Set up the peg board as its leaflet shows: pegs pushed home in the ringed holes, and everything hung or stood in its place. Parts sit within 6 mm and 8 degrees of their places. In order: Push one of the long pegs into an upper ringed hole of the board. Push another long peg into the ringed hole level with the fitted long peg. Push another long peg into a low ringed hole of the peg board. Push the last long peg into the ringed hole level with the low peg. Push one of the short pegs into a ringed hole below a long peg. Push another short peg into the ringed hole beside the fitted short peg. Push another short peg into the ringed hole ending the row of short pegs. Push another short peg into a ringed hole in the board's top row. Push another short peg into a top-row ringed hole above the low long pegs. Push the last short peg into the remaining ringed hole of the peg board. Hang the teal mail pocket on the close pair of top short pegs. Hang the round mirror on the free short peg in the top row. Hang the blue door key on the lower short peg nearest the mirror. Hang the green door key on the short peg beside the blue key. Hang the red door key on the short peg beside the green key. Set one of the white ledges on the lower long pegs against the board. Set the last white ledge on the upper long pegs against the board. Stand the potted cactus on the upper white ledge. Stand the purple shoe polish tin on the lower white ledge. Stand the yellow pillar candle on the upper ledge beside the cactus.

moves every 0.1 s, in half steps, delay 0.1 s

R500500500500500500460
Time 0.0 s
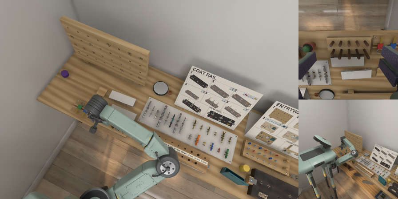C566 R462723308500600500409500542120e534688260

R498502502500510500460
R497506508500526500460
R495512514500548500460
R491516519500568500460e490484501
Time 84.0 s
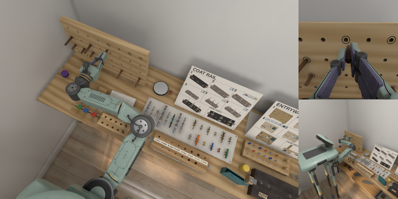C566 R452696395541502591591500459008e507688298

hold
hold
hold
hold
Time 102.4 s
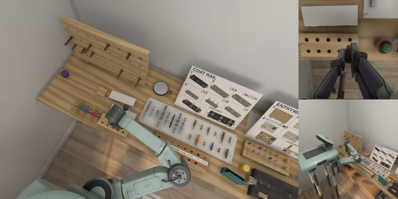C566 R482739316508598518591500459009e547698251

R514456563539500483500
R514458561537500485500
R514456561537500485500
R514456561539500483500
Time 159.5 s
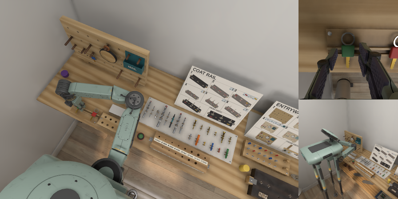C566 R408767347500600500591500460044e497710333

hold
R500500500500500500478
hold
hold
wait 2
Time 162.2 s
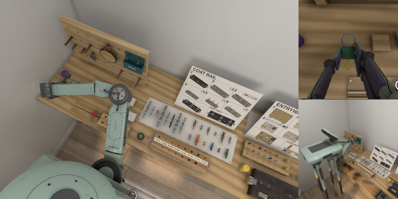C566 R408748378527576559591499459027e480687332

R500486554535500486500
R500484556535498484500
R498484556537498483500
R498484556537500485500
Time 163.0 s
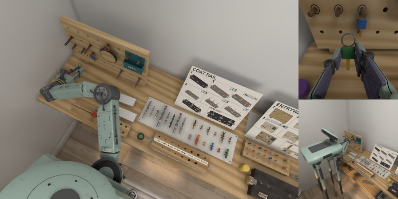C566 R407741401539529587591500459027e464687332

R498488552535498486500
R499488546531498488500
R499490538525500488500
R498492530519500491500
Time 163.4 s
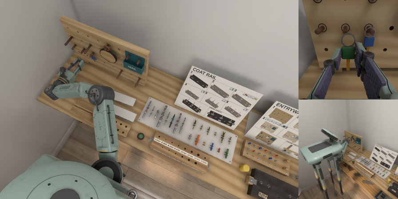C566 R407738411541505591591500459027e458692332

R499496516512500495500
hold
hold
hold
hold
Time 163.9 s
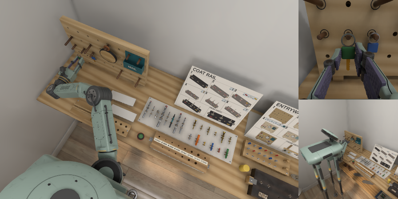C566 R406737413541499591591500459027e456693333

R505500514
R510500525500498500500
R514500529
R514500527
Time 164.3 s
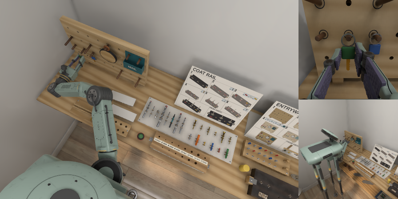C566 R408737418540499592592500460027e457694333

R512500525
R510502523
R507504520
R505508514
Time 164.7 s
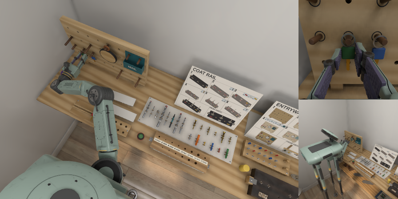C566 R410738423540500592592500460027e458695333

R502506506
hold
hold
R500500500500500500517
R500500500
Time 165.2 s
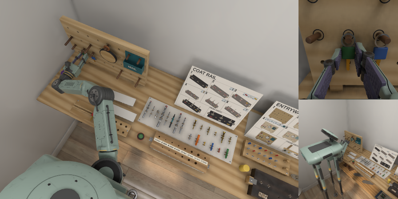C566 R411738423540500592592500460027e458695333

hold
hold
hold
hold
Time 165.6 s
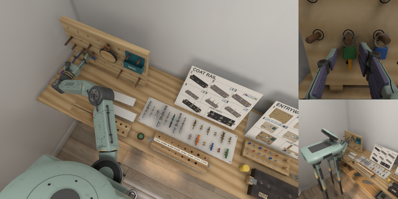C566 R411739423540500592592500460044e458695333

R498500496
R493500482
R483500463
R476500443498500500500
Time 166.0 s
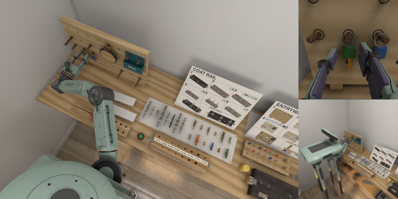C566 R410739421540500592592500460044e458695333

R475502430494500502500
R489508423484502507500e508476495
R503514424475502510500e526470496
R517514433469502512500e542468497
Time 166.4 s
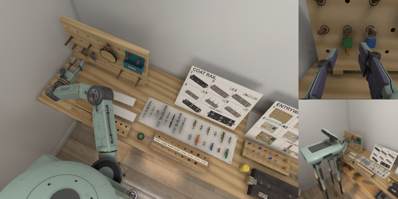C566 R406740406540508591592500460044e460690332

R524518438467502514500e552474498
R526518442465502516500
R526520440463500517500
R526518442465500514500
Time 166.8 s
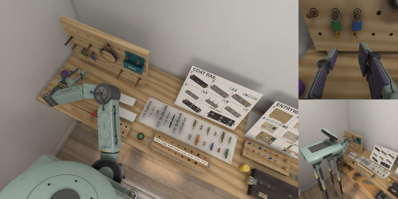C566 R410743392538534586592500460044e472685332

R526518442465502514500
R526518440465502514500
R524518440463500517500
R526518440463500517500
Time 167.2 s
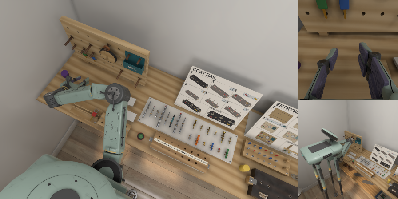C566 R416747380533558575592500460044e484685331

R526516440463502515500
R526518438463502515500
R524518440463500517500
R524518440465500516500
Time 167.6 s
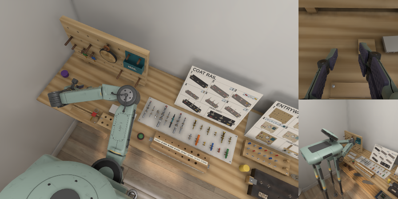C566 R421750367525578557592500460044e496687329

R526518438465502514500
R524516438463500515500
R524516438463500515500
R524516438463500517500
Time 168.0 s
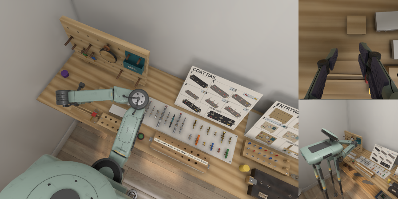C566 R426753354515592536592500460044e508693327

R524516438463500515500
R522516442465502514500
R520514446469500514500
R517512457475500512500
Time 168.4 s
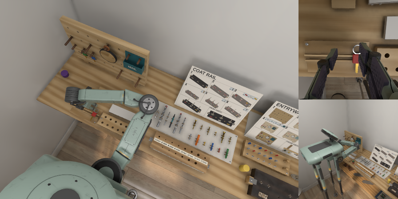C566 R430756342505599512591501460044e518701323

R514508467478500507500
R507504481
R504502494
hold
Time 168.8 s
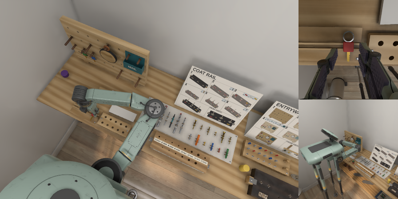C566 R433758336500600500592500460044e522704322

hold
R498514500
R498528498498502500500
R498536498
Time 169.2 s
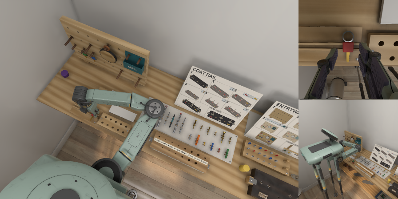C566 R433761335500600500591500459044e522705322

R500538500
R500532500
R500524500
R500512500
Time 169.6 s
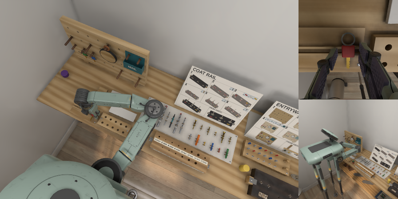C566 R432767335500600499591500459044e522708322

hold
hold
R500500500500500500478
hold
hold
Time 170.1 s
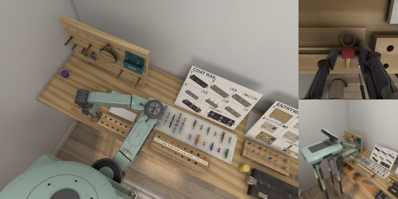C566 R432768335500600500591500459039e522709322

hold
hold
hold
hold
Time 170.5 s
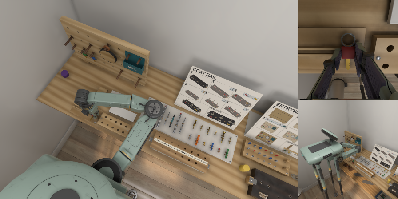C566 R432768335500600499591500459027e522709322

hold
R500480502
R498458504502500500500
R491440517508500497500
R484436533518500493500e469454512
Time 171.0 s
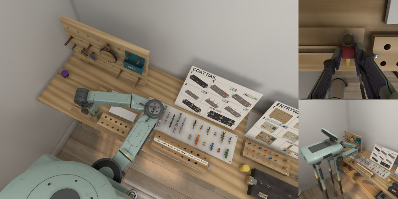C566 R432762336500600501591500459027e521704322

R474450554525500488500e453452519
R467470568533500486500e443452522
R465484573535500484500e435458522
R465486573537500483500
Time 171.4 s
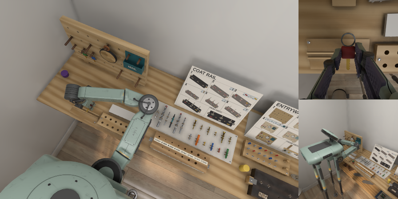C566 R427753348509598520591500459027e509694327

R465486575539500483500
R465486575537498485500
R465486575537498485500
R463486575537500485500
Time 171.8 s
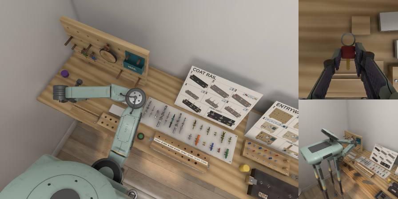C566 R419750364520588544591500459027e495688330

R463484575539500483500
R465486573537498483500
R465486573537498485500
R463484575537500485500
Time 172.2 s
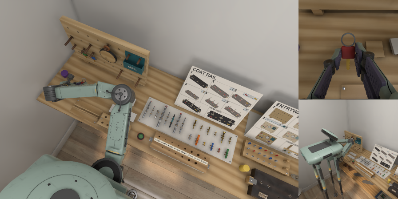C566 R412747379529570565591500459027e480685332

R463484575539500483500
R463486575539498483500
R465486573537498485500
R465486573537498485500
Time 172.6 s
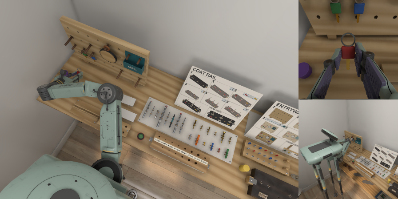C566 R404743395536547581591500459027e465687332

R465486573537498483500
R465486571537498483500
R466488566535498484500
R468488562531498486500
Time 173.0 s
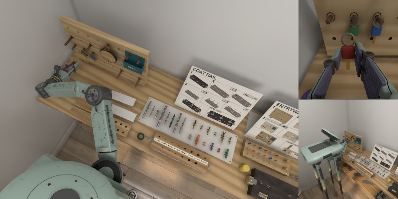C566 R397740410540521589591500459027e451694332

R473490552527498488500
R479492540521498491500
R487498521
R497502508504500498500
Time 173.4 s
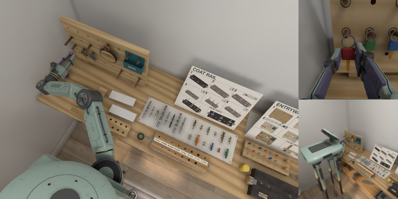C566 R392737420541501591591500459027e442700330

hold
hold
hold
hold
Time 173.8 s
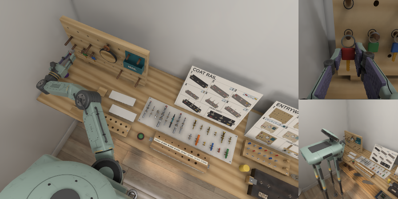C566 R391737420541500591591500459027e442701330

R507498512502500498500
R511494521
R514496527
R512498527502498500500
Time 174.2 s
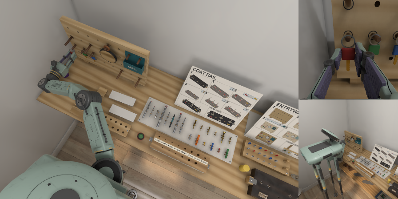C566 R393737424541499591591500459027e442701330

R512500527
R510502523
R507504518
R505508510
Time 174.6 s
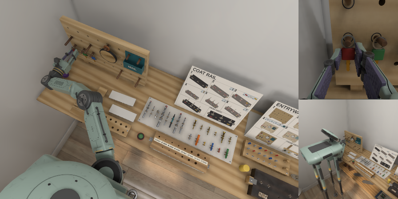C566 R395737429540498592592500460027e443703331

R502506506
hold
hold
hold
R500500498500500500517
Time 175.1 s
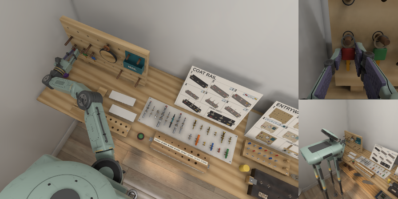C566 R396738430540498592592500460027e443704331

hold
R500500500
hold
hold
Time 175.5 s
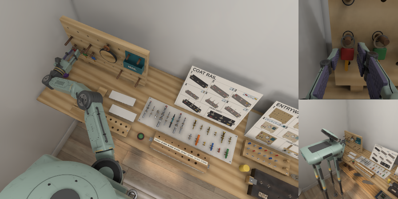C566 R396738429540498592592500460044e443704331

hold
R495500490
R488500473
R481500453
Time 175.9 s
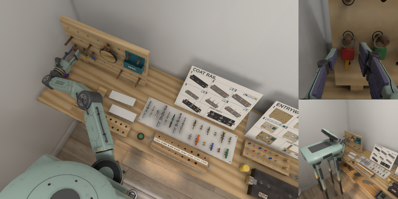C566 R395738428540498592592500460044e443703331

R476502436498500500500
R489506431492496497530e514464499
R515510433483488493500
R540512441475482490500
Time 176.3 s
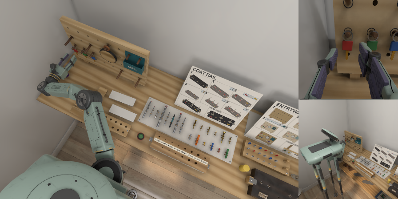C566 R392739415537501593593497463046e447695331

R553514448471480488500
R555514454471480488500
R557516456471478488500e600456497
R557516456469478488500e606468495
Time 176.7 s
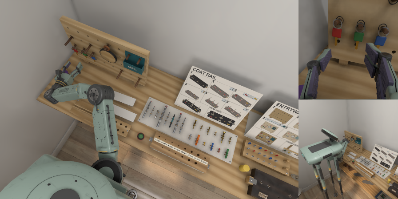C566 R402741404524518596596484479074e467684331

R557514456469480488500e610482493
R555514456471480488500e614498490
R555516456471478488500e615512486
R557516456471478488500e617522482
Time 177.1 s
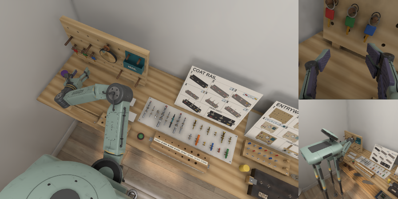C566 R414744394511536593596473499074e490682329

R557514454471478488500e612514472
R555514456471478488500e602516467
R555514456471478488500e598516461
R557516454469478488500e593526460
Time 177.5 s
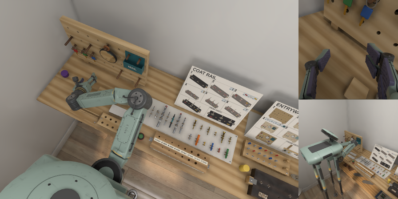C566 R425747384501554584592467521074e513686322

R555516454471478488500e583514454
R557514456471478488500
R557514454471478488500
R557514452469478488500e562496446
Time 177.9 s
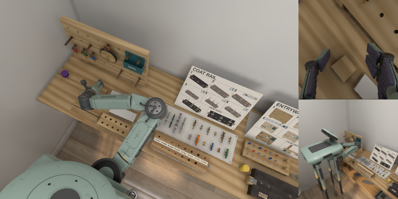C566 R437750375494571571584466542074e528686312

R557514454469478488500e561520452
R555514454471480488500e553520454
R557516454471480488500e547504451
R555514454471478488500
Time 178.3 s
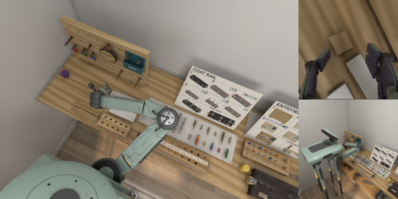C566 R448753364491584553573470561074e540688301

R557512454469478488500
R557514454469478488500
R555514454471480488500
R557514452471478488500
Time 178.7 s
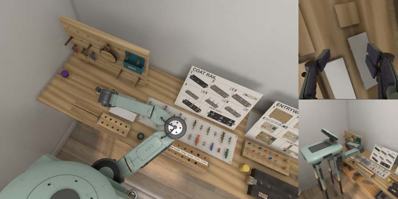C566 R460756355491594532560479578074e546688292

R557512452469478488500
R555512456471480488500
R548512463475482488500
R538510469479486491500
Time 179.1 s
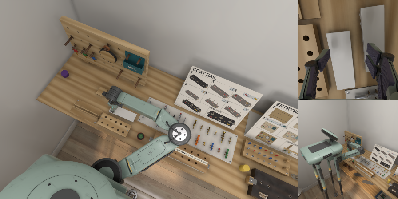C566 R472759345495599511546492589074e549688287

R534508472481488491500
R527506478487490493500
R513502491494494496500
hold
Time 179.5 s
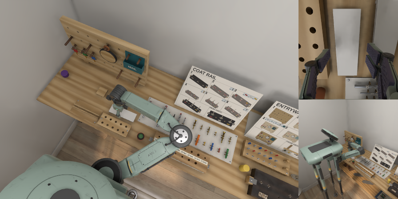C566 R478760340500600500538500593074e550688285

hold
hold
R498514498500502500500
R496528498
